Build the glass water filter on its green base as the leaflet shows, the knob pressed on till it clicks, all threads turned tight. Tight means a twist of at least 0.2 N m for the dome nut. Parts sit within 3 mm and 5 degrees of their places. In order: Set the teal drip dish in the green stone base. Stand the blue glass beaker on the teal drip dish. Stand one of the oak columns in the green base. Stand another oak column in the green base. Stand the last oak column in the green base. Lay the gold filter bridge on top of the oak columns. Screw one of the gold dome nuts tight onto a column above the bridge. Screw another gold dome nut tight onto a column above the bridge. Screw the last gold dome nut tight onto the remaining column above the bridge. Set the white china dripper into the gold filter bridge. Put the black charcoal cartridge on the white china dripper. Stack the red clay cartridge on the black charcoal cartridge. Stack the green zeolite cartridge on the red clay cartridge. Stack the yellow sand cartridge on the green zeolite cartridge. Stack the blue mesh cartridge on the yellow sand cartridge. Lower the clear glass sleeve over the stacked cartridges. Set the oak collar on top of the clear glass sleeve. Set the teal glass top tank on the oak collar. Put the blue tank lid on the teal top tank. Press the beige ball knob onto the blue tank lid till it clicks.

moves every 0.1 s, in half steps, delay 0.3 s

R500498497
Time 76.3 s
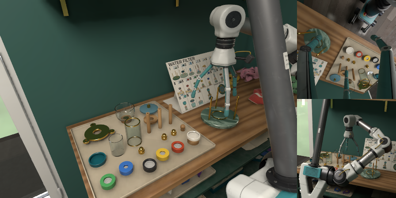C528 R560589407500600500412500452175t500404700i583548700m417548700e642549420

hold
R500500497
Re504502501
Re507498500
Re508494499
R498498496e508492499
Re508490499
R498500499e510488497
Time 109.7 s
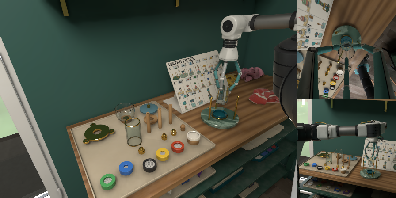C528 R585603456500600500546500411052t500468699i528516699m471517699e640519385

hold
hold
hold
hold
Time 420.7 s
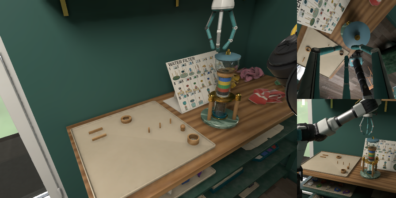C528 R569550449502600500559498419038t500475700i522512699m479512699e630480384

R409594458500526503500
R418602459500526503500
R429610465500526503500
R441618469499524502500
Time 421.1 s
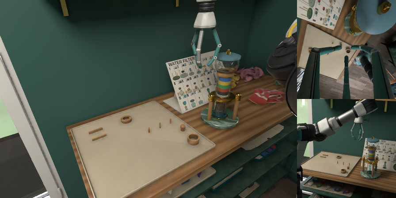C528 R551565441502600500546499411038t500475700i522512699m478512699e624481391

R453624475500524500500
R466630482502524501500
R480632487502524501500e461554549
R490632493500524503500
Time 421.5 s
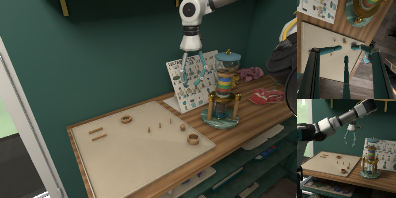C528 R538585435501600500532499405038t500475700i522512699m478512699e615485400

R496622495500522503500
R500608497502520501500
R501580496502514501500
R501556496502510501500
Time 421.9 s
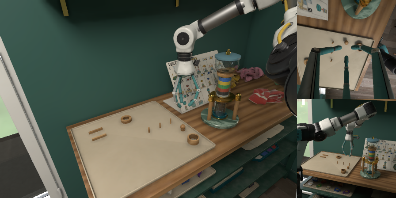C528 R533608433501600499518499402038t500475700i522512699m478512699e607493409

R501530498
hold
hold
hold
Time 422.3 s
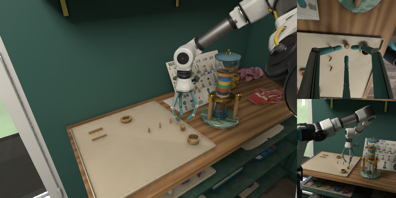C528 R532625433500600500508500400038t500475700i522512699m478512699e603499413

hold
hold
hold
R502496497
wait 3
R501522496
R501544496t500503500i498499500m502499500
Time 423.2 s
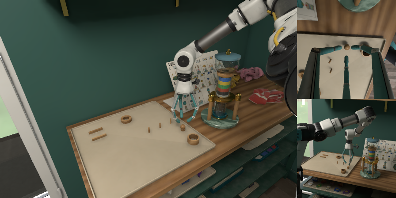C528 R533627433500600500507500400038t500475700i522512699m478512699e602500414

R502556497t500505500i496498500m504498500
R501548498t500505500m504498500
R502530497t500505500i496498500m504498500
Rt500505500i496498500m504498500
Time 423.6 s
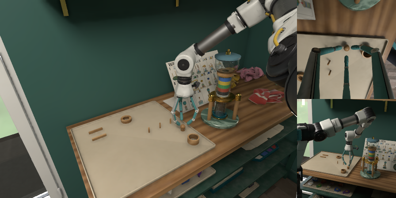C528 R533631433500600500507500400035t500476700i521512699m479512699e601502415

Rt500505500i496498500m504498500
Rt500505500i496498500m504498500
Rt500502499i499499499m502499499
Rt500506498i492495497m508495497
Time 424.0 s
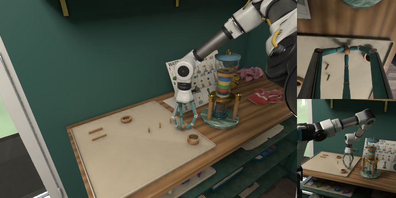C528 R533637433500600500507500400023t500483700i516509699m484509699e599505416

Rt500511495i486492494m515491494
R501492496t500514495i482490493m518490493
R501472496
R500444497t500512496
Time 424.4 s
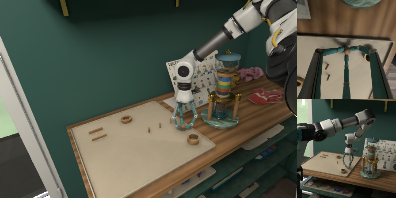C528 R533637433500600500507500400021t500485699i515509699m485508699e599505416

R501410498t500511496e528464479
R502386497
R502372497
R502368497
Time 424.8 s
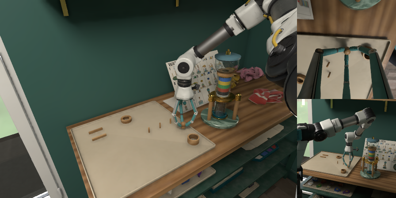C528 R533631433500600500507500400019t500486698i515509699m486508699e600503415

R507366500
R515366504
R527368507e541460455
R534372511e543466455
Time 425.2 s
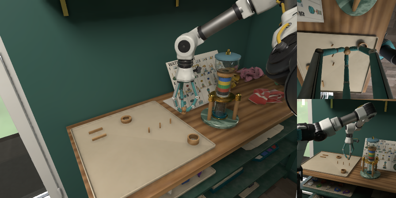C528 R533609433500600500507500400019t500486698i515509699m486508699e607493409

R545378516t500511497m518492493e542470454
R555382523e542472454
R566388529e540478453
R573394532
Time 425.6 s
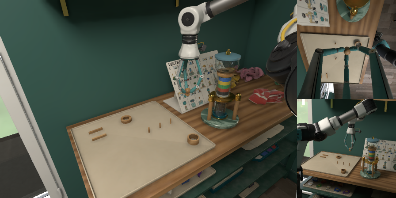C528 R537587435500600500507500400019t500486698i515509699m486508699e614484401

R582402534
R587406537e541506468
R591410538e540520480
R591412538e534518485
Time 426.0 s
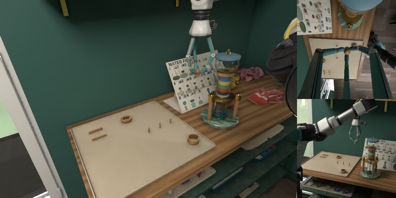C528 R549567440499600500507500400019t500486699i515509699m486509699e622479391

R592414541
R589414538
R584422535
R576434532
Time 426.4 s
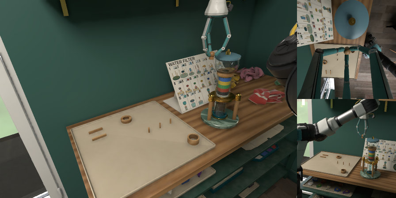C528 R565552448499600500507500400019t500486699i515509699m486509699e630480385

R561468525
R546502519
R527526510
R512532504
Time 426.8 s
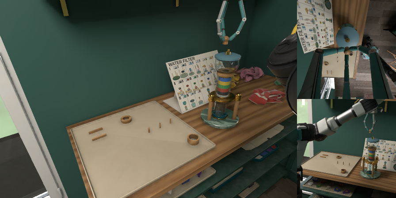C528 R580539454499600500507500400019t500486699i515509699m486509699e632478381

R501524498i482491493m518491493
R498512499
hold
hold
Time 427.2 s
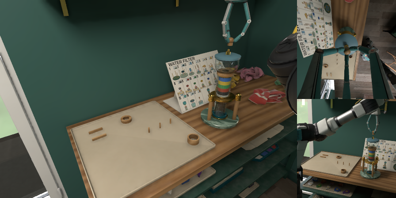C528 R585543456500600500507500400019t500486699i515509699m486509699e634480380

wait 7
R495498496
hold
hold
hold
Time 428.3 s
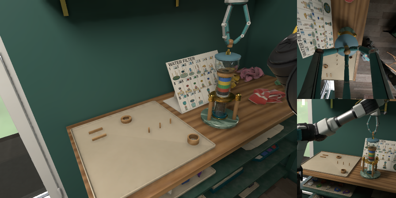C528 R585544456500600500507500400019t500486699i515509699m486509699e634481381

hold
R497500498t500510497i481491493m519492493
R496500499
R496504499
R498506499
R498510499
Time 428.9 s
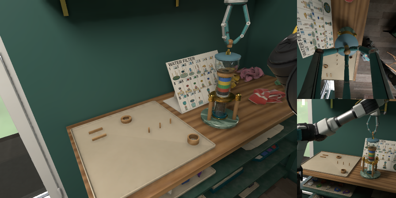C528 R585544456500600500507500400019t500486699i515509699m486509699e634481381

R500510497
R498510496
R497510498
R498510499
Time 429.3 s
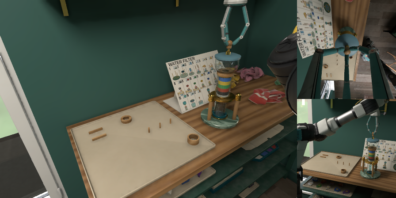C528 R584546457500600500507500400019t500486699i515509699m486509699e634481381

R498510499
R500508497
R498504496
hold
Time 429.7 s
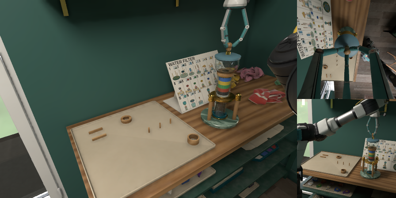C528 R584548457500600500507500400019t500486699i515509699m486509699e634482381

hold
Rt500519493i470485487m529485487
Rt500530487i457478477m542478476
Rt500531486i456477475m543477475
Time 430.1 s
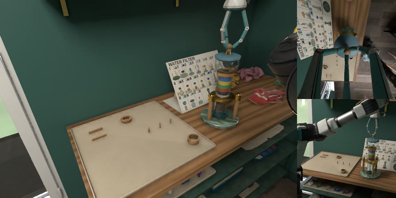C528 R584549457500600500507500400019t500486699i515509699m486509699e635482381

R497502498
R498504499t500529488m543478476
R500506497m544478476
R500508497
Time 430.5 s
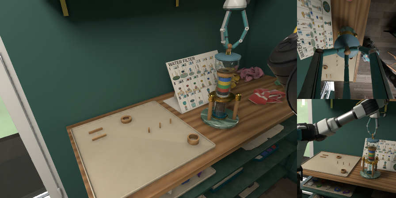C528 R584549457500600500507500400017t500488698i514509698m487508698e635482381

R498510496
R498512499
R498514499
R498514499
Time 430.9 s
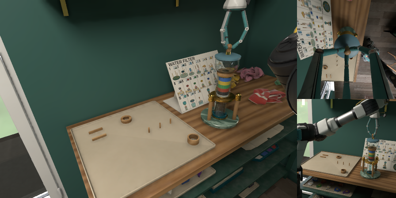C528 R584549457500600500507500400017t500488698i514509698m487508698e635483381

R498498499i457477477m544479476
hold
R498500499
hold
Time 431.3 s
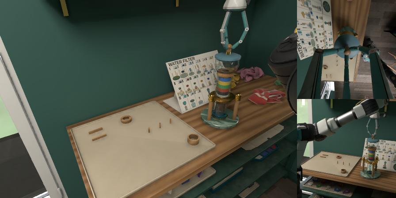C528 R584550457500600500507500400017t500488698i514509698m487508698e635483381

hold
Ri457477476m545480475
Rt500522492i467482484m535484483
Rt500507498i488494496m512494496
Rt500499500i500500501m499500500
Rt500499500i501501500
Rt500499500i501501500m499501500
R498500496t500498500i501501500m499501500
Rt500493500i504502500m496503500
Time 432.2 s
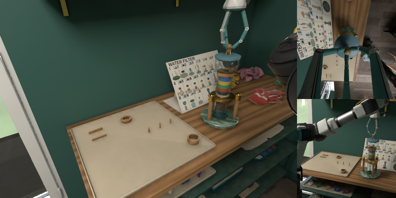C528 R584549457500600500507500400020t500487698i515510699m486509699e634482382

Rt500492500i505502500m495503500
Rt500493501
Ri501500500
Rm499500501
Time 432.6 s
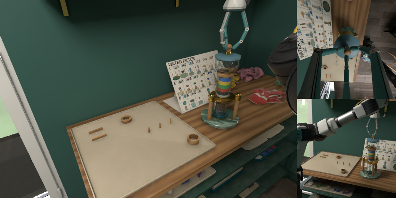C528 R584550457500600500507500400025t500483698i517511699m483510699e635483381

Ri500500501
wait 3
R500474497t500494501i505502500m495503500
R496448495t500488501i510505500m490506500
R490426480t500489500i509505500
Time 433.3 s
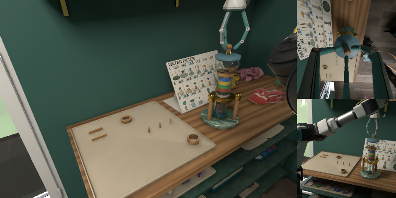C528 R584550457500600500507500400036t500476699i521513700m479512700e635483381

R479420462
R461434431e502488487
R448454409t500499500e514510491
R440472396e524534501
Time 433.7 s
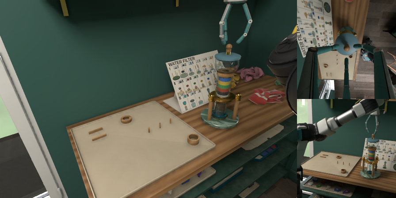C528 R583541455500600500507500400058t500465700i530517700m470518700e633480380

R441482394e522530501
R448506409e517532507
R461528429e517544517
R475540457e513546522
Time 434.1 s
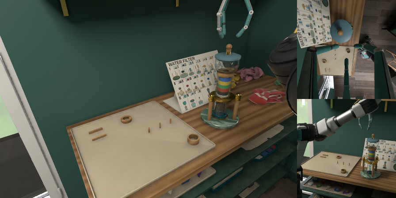C528 R575534440500600501507501400060t500464699i531518700m469518700e636479377

R487538480e510538520
R495526494
hold
hold
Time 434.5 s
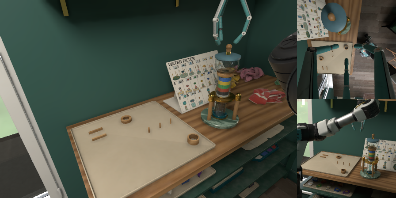C528 R568538429500600501507501400060t500464699i531518700m469518700e640486377

hold
hold
hold
hold
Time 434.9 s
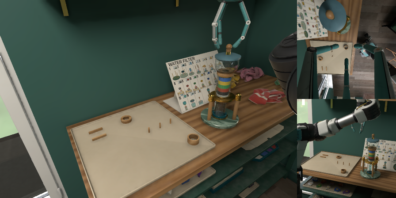C528 R568541428500600500507500400060t500464699i531518700m469518700e640488378

hold
hold
hold
hold
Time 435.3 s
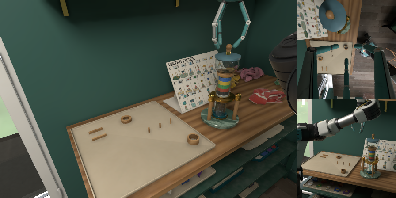C528 R568541429500600500507500400060t500464699i531518700m469518700e640488378

hold
hold
hold
hold
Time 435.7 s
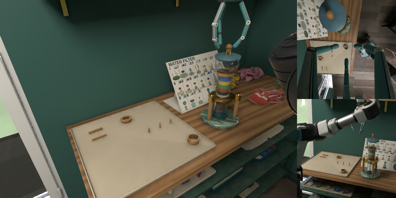C528 R568541429500600500507500400060t500464699i531518700m469518700e640488378

done
